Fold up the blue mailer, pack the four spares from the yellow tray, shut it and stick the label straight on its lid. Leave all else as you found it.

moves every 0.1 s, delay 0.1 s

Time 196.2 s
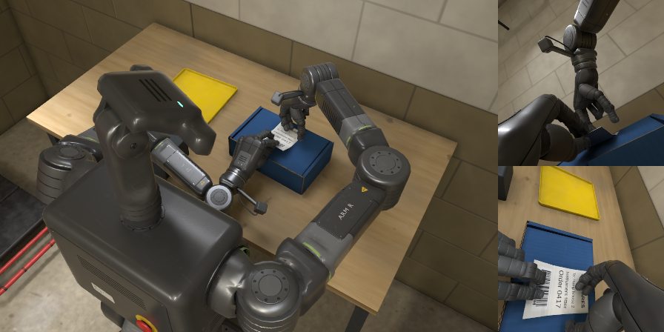C550 R531729475510597479457524587045t515517624i523577625m506577625r490540566l479539559e562674391 L516728463553541574483591461000t515458625i524449626m506446625r490457556l478458551e424710461

R500507498
hold
Ri501503501m500502501
Ri501504501m500503501
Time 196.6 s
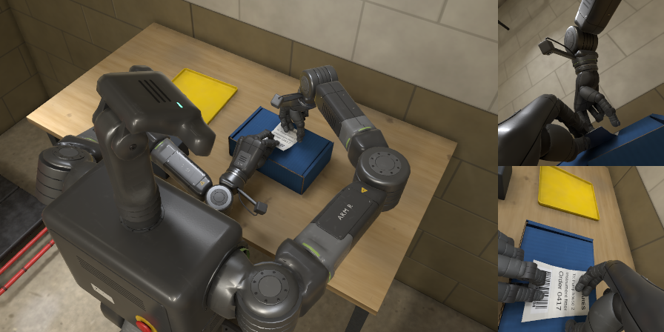C550 R531729475510597480457522588042t515517624i523574625m506575624r490540566l479539559e562674391 L515728463553541574483591461000t515458625i524448626m506446625r490457556l478458551e424710461

Ri501505501
Lt501494498i499505498m500503498
Ri501506501m500504501 Lt500499500i500501500m500501500
Rm500504502 Lt500501500i500499500m500499500
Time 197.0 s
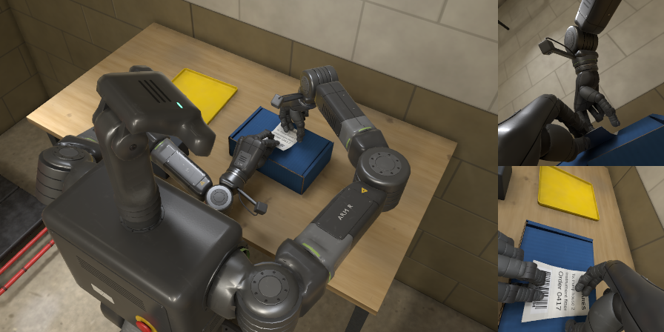C550 R531729475510598480457522588042t515517624i523574625m506575625r490540566l479539559e562674391 L515728463553541574483591461000t515458625i524448626m506446625r490457556l478458551e424710461

Ri501507501m500505502 Lt500502500i500498500m500498500
Lt500502500i500497500m500497500
Ri501508501m500505502 Lt500503500i499497500m500497500
Lt500509499i500488500m500492500r500502503l500501503
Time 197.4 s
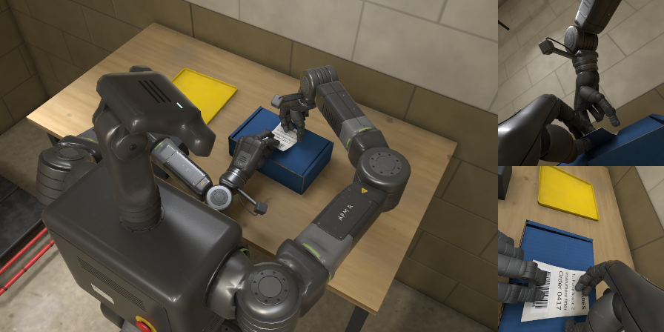C550 R531729475510598480457522588043t515517624i523575625m506575625r490540566l479539559e562674391 L515728462553541574483591461000t515460625i525446626m507444625r490457556l478458551e424710461

Ri502508501m500506502 Lt500510499i499491500r500503504
Ri502509501 Lt501510499i500494499m500496500r500502506l501502506
Ll500501504
L500498498l500500503
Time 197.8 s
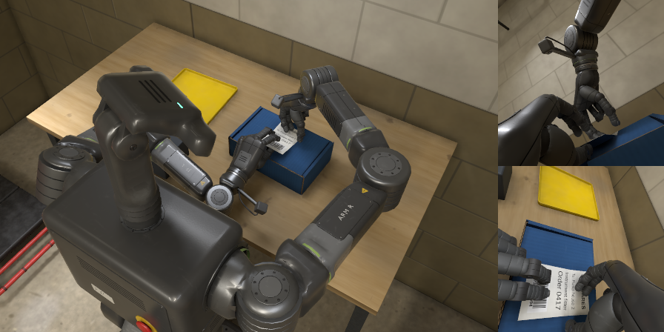C550 R531729475510598480457522588043t515517624i524575625m506576625r490540566l479539559e562674391 L516728463553541574483591461018t514471624i524437626m507437625r490460560l478459554e424710461

Ri501509501m500506502 L500496498t501501500i500501500r500500502l500500502
Ri501510501 L500494499t501500500r500500502
Rm500507502 L500492499t501499500r500500502
L500491499t501498500m500500501r500500502l501500501
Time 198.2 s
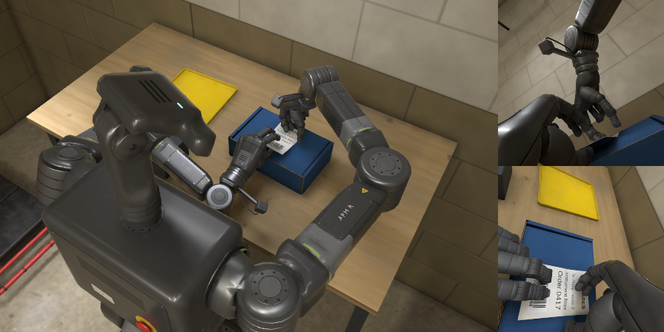C550 R531729475510598480457522588043t515517624i524575625m506576625r490540566l479539559e562674391 L516727463553541574483591461020t515473624i524438625m507437625r490460564l478460558e424710462

Ri501510501 L500492499t501497500r500500502
L497493495t501496500
Ri501511501 L492495489l500501501
L488496483t501495500e493511495
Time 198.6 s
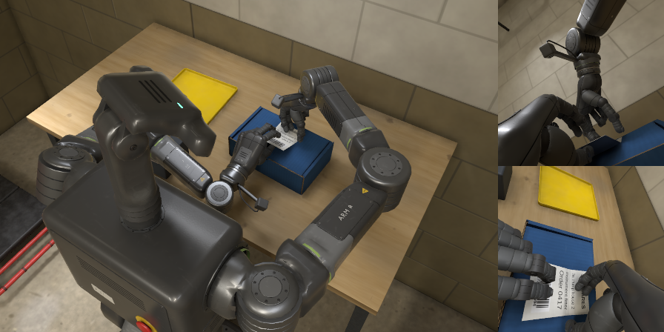C550 R531729475510598480457522588044t515517624i524576626m506576625r490540566l479539559e562674391 L516724463553541574483591461020t515472625i524438625m507437626r490460566l479460559e423709462

R501507498498500499500 L485496478t501494499e489518491
L484499476t500497500e486524487
Ri501510500m500506501 L484505476499500501500t499500500e484528483
Rm500505501 L486514478497501504500e483526483
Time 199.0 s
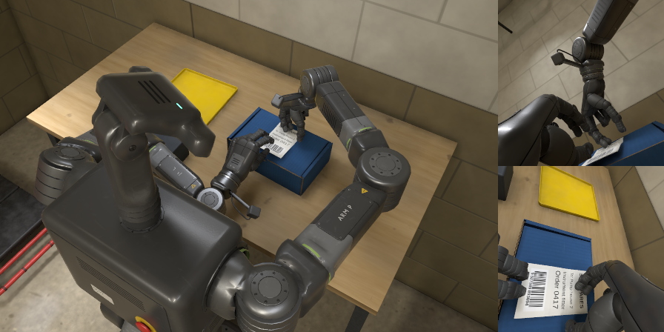C550 R531729475510598480457522587045t515517624i524577626m506578626r490540566l479539559e562674391 L511723456553541574483591461015t516468624i524438625m507437626r490460566l478461560e420715459

L489523484494502508500e486516489
L494530492492503511500
Rm500504501 L498533497490504513500
R500508497i500509500 L502528503491504511500
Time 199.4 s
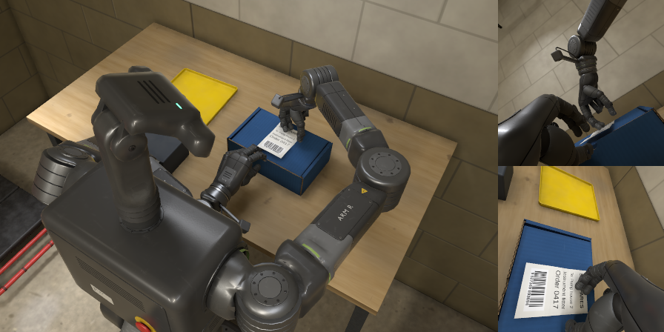C550 R531729475510598480457522587046t515517624i524578626m506578625r490540566l479539559e562674391 L506732448550551570474586456016t515468625i524438625m507437626r490460566l478461560e414722454

R498508495 L505517508494502507500
R495508491i500508500m500503501 L506507510
R491508485i501507500 L505501506
R487508480m501501501 L502500502
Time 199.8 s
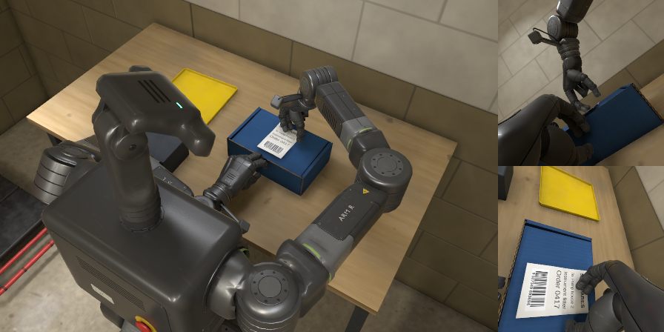C550 R530729474510598481457522588047t515517624i523579625m506579625r490540566l479539559e563674390 L507740451546562563464579450016t515468625i524438625m507437626r490460566l478461560e413722454

R485509478i502503500
R486509478i502501501m501500501 Li500499500
R485509478i503499501
R485509477i503498501m500499500
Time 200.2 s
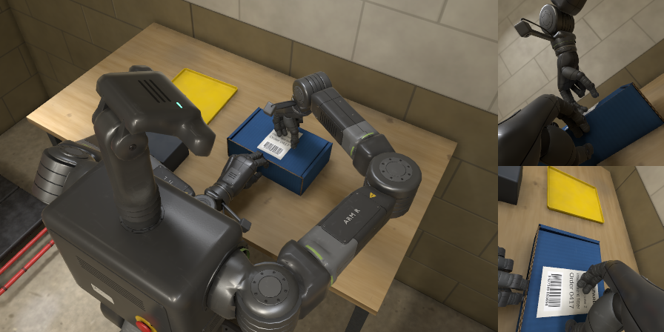C550 R526729468510598481458521588049t515517624i522583625m506580626r490540566l479539559e567673387 L508740451546562563464579450015t515468625i524438625m506439625r490460566l478461560e413722454

R486509478i503497500m500499500e505498495 Lm500498501
R487509478 Lm500497501e502497503
R487508478i502498500m500499500
R489507482i501499501
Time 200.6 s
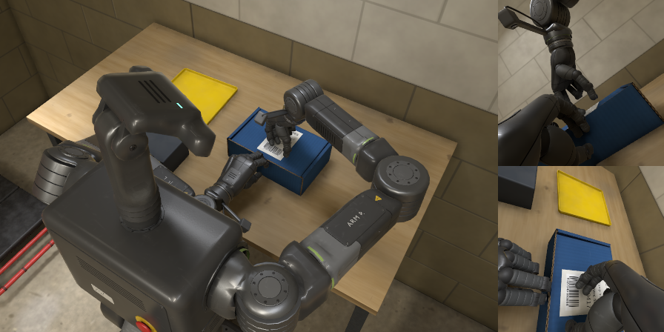C550 R520730461510598481457521588046t515517624i524579625m506577625r490540566l479539559e569672384 L508740451547562563464579450015t515468625i524438625m506439625r490460566l478461560e413722455

R494507488i501499501
Lm500497501
Rm501501500 Lm500496501
hold
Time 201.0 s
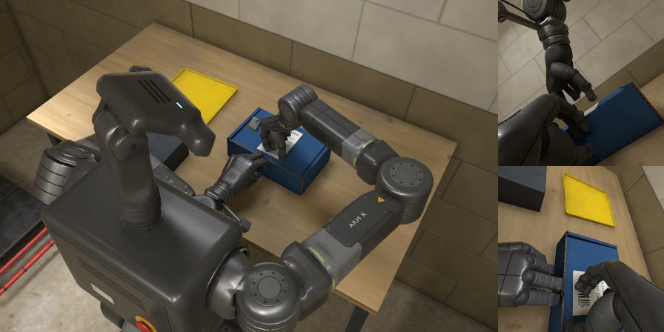C550 R518730457510598481457522588044t515517624i524576626m507576625r490540566l479539559e570672383 L508740451547562563464579450015t515468625i524438625m506439625r490460566l478461560e413721455

R500505496t500497500i501504500m501504500 L500497500t500503500i500497500m500493501
R500496496t500491500i501511500m500511500 L497490497500501501500t500508500i500490500m500487501
R502486496499500500500t500488500i500517500m500517500 L492481494t500513500i500485501m499479501
R508478492504502501500i500517500m500516500 L487474498499503502500t500517500i500483500m499473500
R517476486510505502500i499505500m499505500 L482473505498506503500t500518500i500481500m500482499
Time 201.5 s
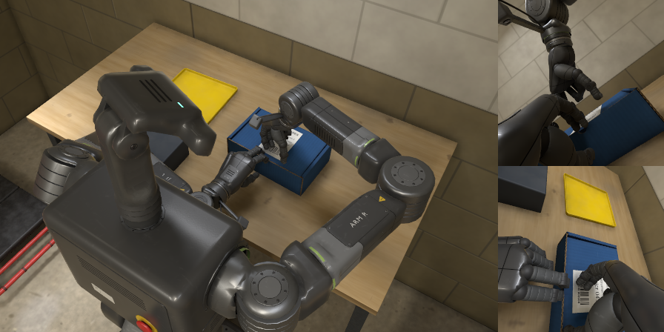C550 R519726456509598481458521588070t515507624i525592626m507592625r490540566l479539559e572670381 L505735450547563562462578450045t515481625i524424626m506418626r490460566l478461560e411719456

R529479475517509503500i499498500m499498500 L477471518496510505500t500515500m501491500e455459519
R537483467523511505500i499495500 L473471527495513506500m501499500e440444518
R543486462527513506500m500497500 L470470534494515507500e428434509
R544487460528513507500 L469470537494516508500e423432495
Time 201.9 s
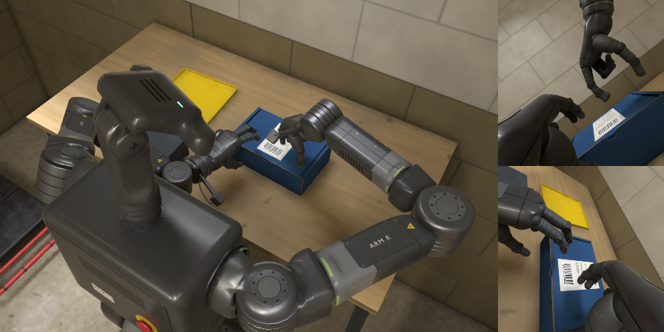C550 R530719448504600504468497595070t515505624i524590626m506590625r490540566l479539559e582670365 L497725458550569552450572452069t515495625i524411625m506410625r490460566l478461560e397706462

R543487460528513507500 L468470538494516509500m500501500
R542488462527513506500 L468471538494516509500
R537491466524512505500 L471474534494515507500
R532492471521510505500 L476477528494513505500
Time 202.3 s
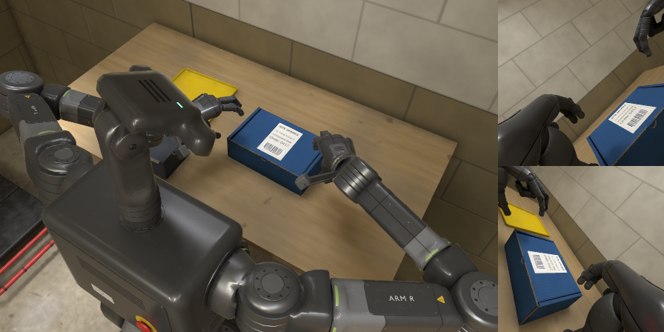C550 R547714434499591541487460591070t515505624i524589626m506589625r490540566l479539559e590678328 L485715472550579536432561459070t515496625i524411625m506411625r490460566l478461560e369682457

R528494476518508504500 L480480525495511505500
R521496483513506503500 L484483522496509504500
R513498490508504501500 L487486518497508504500
R508498495505502501500 L489489516497507503500
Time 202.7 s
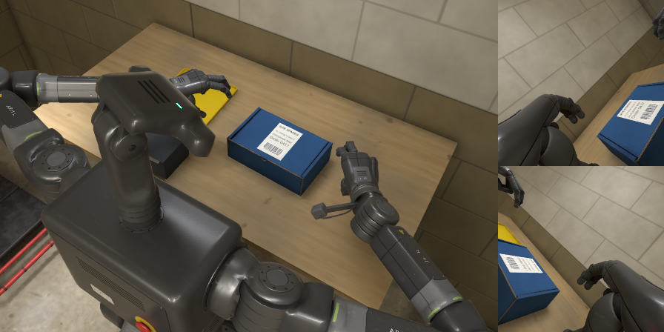C550 R556711426500580560498440580069t515505624i524589626m506589625r490540566l479539559e587681306 L477707481549584524424555466070t515496625i524411625m506411625r490460566l478461560e358673449

R506498496504502501500 L489489515497506503500
R507498495503502501500 L489489515497506503500
R505499496503502501500 L492491510
L496495505499503501500
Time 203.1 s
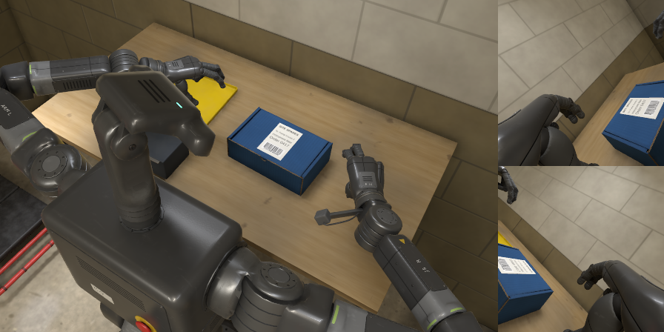C550 R559711424500577564501436577069t515505624i524589626m506589625r490540566l479539559e585682302 L472703486548586517419550471070t515496625i524411625m506411625r490460566l478461560e356669447

R501500500500500500500
hold
hold
hold
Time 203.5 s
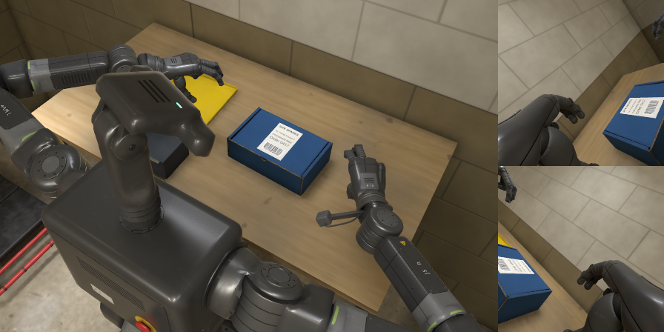C550 R559711424500577564501436577069t515505624i524589626m506589625r490540566l479539559e585682301 L472703487548587515418550472070t515496625i524411625m506411625r490460566l478461560e356669447

hold
hold
L501500500
L501501500
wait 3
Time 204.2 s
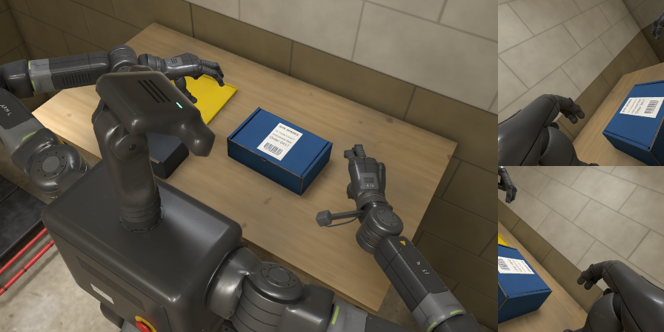C550 R559711424501577564501436577069t515505624i524589626m506589625r490540566l479539559e585682301 L472703487548587515418550472070t515496625i524411625m506411625r490460566l478461560e356669447

hold
hold
hold
hold
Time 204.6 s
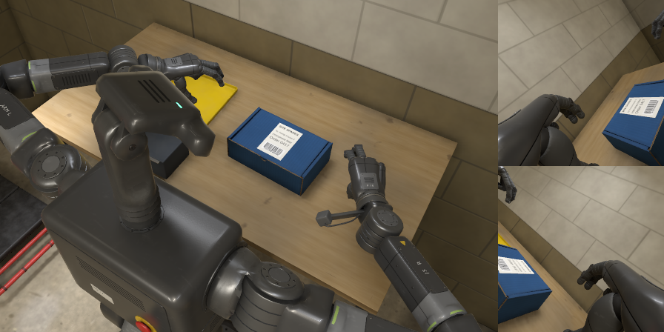C550 R559711424501577564501436577069t515505624i524589626m506589625r490540566l479539559e585682301 L472703487548587515418550472070t515496625i524411625m506411625r490460566l478461560e356669447

hold
hold
hold
hold
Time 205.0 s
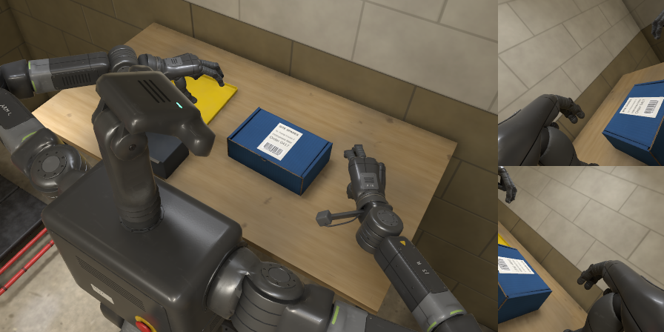C550 R559711424501577564501436577069t515505624i524589626m506589625r490540566l479539559e585682301 L472703487548587515418550472070t515496625i524411625m506411625r490460566l478461560e356669447

done
